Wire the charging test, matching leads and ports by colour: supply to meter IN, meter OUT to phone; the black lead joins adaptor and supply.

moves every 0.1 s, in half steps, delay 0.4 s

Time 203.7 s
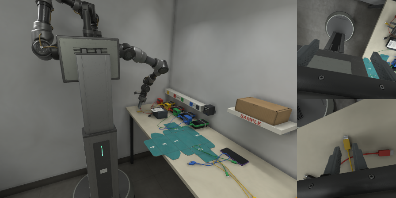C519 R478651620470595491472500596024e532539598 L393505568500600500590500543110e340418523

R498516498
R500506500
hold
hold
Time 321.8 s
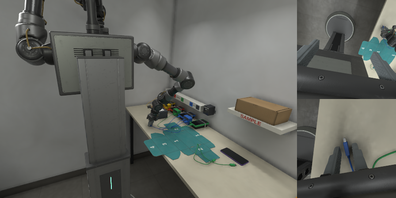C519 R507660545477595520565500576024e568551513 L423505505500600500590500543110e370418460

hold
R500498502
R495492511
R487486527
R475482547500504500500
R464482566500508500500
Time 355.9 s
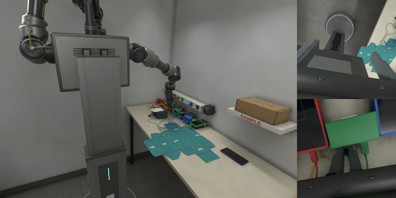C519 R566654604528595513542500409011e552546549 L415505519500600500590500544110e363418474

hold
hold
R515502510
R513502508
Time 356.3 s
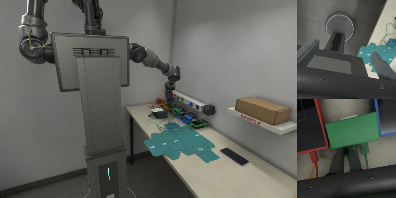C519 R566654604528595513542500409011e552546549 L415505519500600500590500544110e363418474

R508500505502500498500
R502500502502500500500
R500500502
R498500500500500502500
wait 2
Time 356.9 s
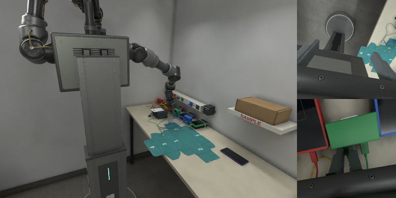C519 R566654604528595513542500409011e552546549 L415505519500600500590500544110e363418474

hold
R498500500500500500510
R498500500500500500509
hold
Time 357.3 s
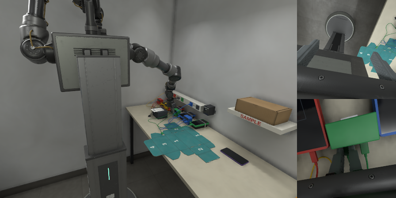C519 R566654604527595513542501409011e552546549 L415505519500600500590500544110e363418474

R498500500
R498498500
R490484497
R483468492500498500500
R468450482500486500500
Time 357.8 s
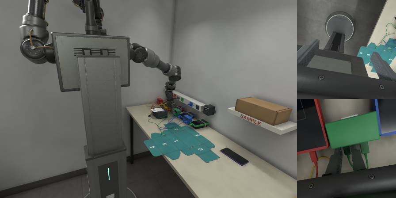C519 R566654604527595513542500409020e552546549 L415505519500600500590500544110e363418474

R459438473500470500504
R459438467500444500500
R468446466500422500500
R474464459500408500500
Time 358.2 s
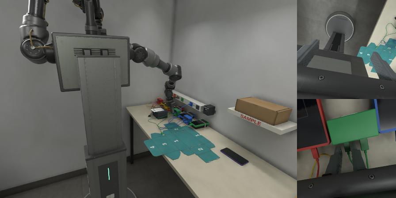C519 R564651603527595513542500409020e554543549 L415505519500600500590500544110e363418474

R475478451500402500500
R474492443500402500500
R473498439500402500500
R473504437500402500500
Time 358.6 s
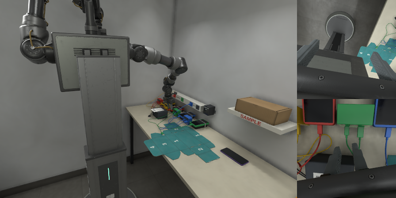C519 R557640598522595522570500428024e562527545 L415505519500600500590500544110e363418474

R473506435500402500500
R473508435500402500500
R471510432500402502500
R473512433500402500500
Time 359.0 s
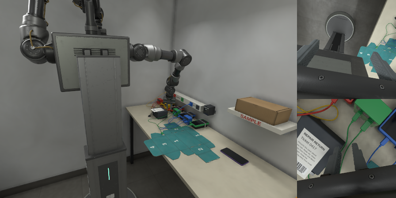C519 R552637587504595530599500486024e565514544 L415505519500600500590500544110e363418474

R473510431500402500500
R474510429500402500500
R476510429500402500500
R476512427500400500500
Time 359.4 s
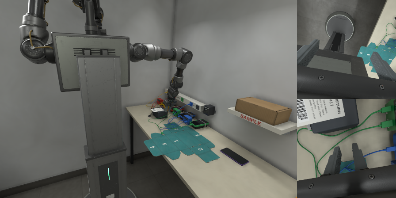C519 R546639574484595526586500551024e565511543 L415505519500600500590500544110e363418474

R478512427500400500500
R480510427500402500500
R480510429500402500500
R482510430500402500500
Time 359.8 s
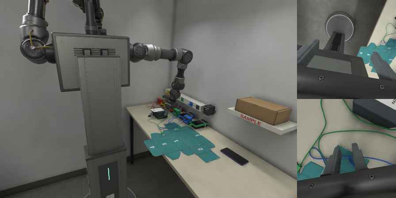C519 R542641560471595512537500593024e566512542 L415505519500600500590500544110e363418474

R482510430500402500500
R484510430500402500500
R486510430500402500500
R486510430500402500500
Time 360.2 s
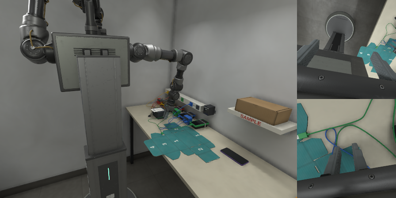C519 R538643546470595492471499596024e566514542 L415505519500600500590500544110e363418474

R487510434500402498500
R487510436500404498500
R489508440500410500500
R491506453498430500500
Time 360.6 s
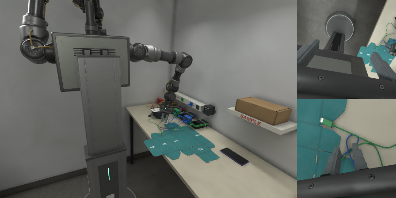C519 R535645532482595475418499558024e566519541 L415505519500600500590500544110e363418474

R493506469498452500500
R496504485500474500500
hold
hold
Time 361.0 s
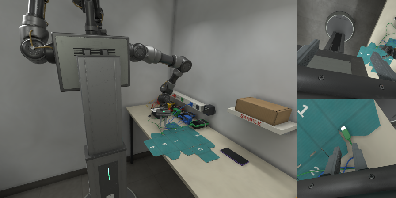C519 R532647520500595470400499496024e565527539 L415505519500600500590500544110e363418474

hold
R500510498500502498500
R499524494500504498500
R499540492
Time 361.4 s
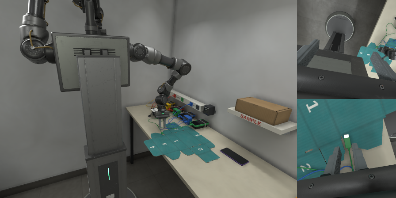C519 R532648516507595470404499474024e564531538 L415505519500600500590500544110e363418474

R501550492498504500500e489540493
R501546494
R498538498
R500524500
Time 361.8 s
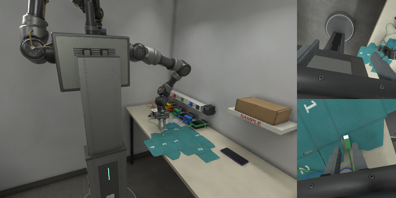C519 R531651515508595470403500475024e564533538 L415505519500600500590500544110e363418474

R500514500
R500506500
hold
R500502500500502500476
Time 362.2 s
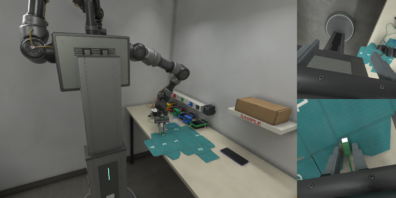C519 R532659514507595469403500477024e562540536 L415505519500600500590500544110e363418474

hold
hold
hold
hold
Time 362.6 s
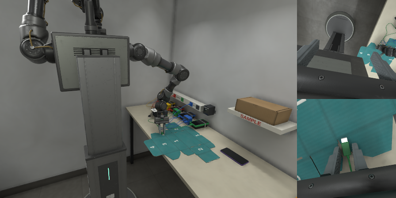C519 R532660514507595469403500477024e562542536 L415505519500600500590500544110e363418474

hold
R500484500
R500464504502506498500
R498440516502524498500
R495428530500546500500
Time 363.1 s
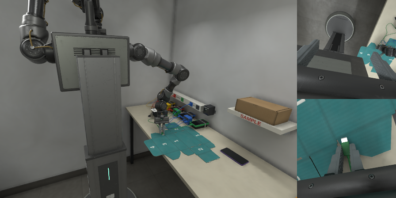C519 R531660514507595469403500477015e562542536 L415505519500600500590500544110e363418474

R493428547500568502500
R489436559500586502500
R489444565500594500500
R490444569500598500500
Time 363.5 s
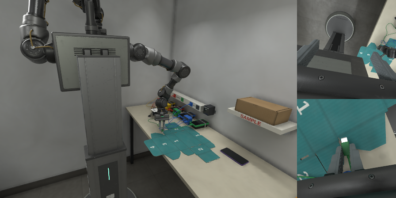C519 R531652516505595470401501487015e563536537 L416505519500600500590500544110e363418474

R490446569500598500500
R492446572502598500500
R492446572502596500500
R494444574502598500500
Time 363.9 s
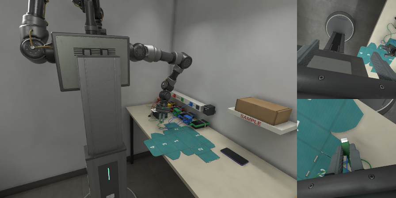C519 R529640527487595472410501543015e565519541 L415505519500600500590500544110e363418474

R494446572500598502500
R498448572500598502500
R508456575502598500500
R520466577502598500500
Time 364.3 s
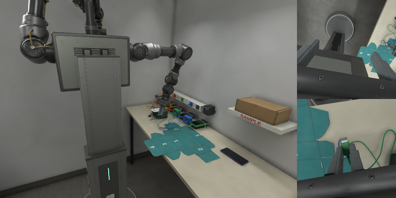C519 R528629542473595486455500589015e565504544 L415505519500600500590500544110e363418474

R534476578502598500500
R544484579500598500500
R550488578500598500500
R550490578500598500500
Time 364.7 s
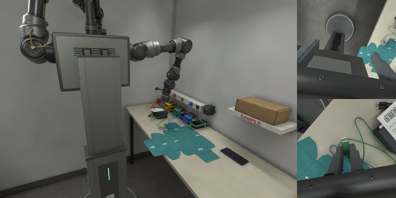C519 R528620556470595506520500598015e563493545 L415505519500600500590500544110e363418474

R550490576502598500500
R550490576500598500500
R550490574500598498500
R550490574500598498500
